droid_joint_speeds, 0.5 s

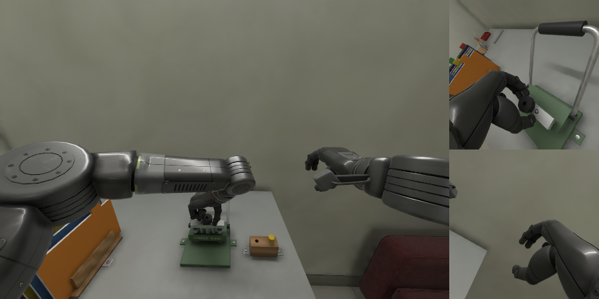R joints 149 60 -115 128 -130 66 -100, 541 -234 273, 56 -2 -83, 83 -2 56, 42, tips 15 18 124, 24 76 125, 6 75 125, -10 40 66, -21 39 60. L joints 125 8 -110 84 89 -102 131, 552 65 110, 0 0 -100, -47 -89 0, 38, tips 15 -21 125, 24 -73 125, 6 -74 125, -10 -41 66, -21 -39 60. Torso joints 167. Base. Camera 187 0 486, 93 2 -36, 2 -100 -1

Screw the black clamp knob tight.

[-0.01, 0.00, 0.00, 0.00, -0.01, 0.00, 0.01, 0.56, 0.000, 0.000, 0.000, 0.000, 0.000, 0.000, 0.000, 0.000, 0.000, 0.000, 0.000, 0.000, 0.000, 0.000, 0.000, -0.08, -0.47, -0.51, -1.15, 1.08, -0.40, 1.01, 0.72, 0.000, -0.012, 0.000, 0.002, 0.011, 0.000, 0.000, 0.008, 0.002, 0.000, 0.000, 0.000, 0.000, 0.000, 0.000, 0.002, 0.000, 0.000, 0.000]
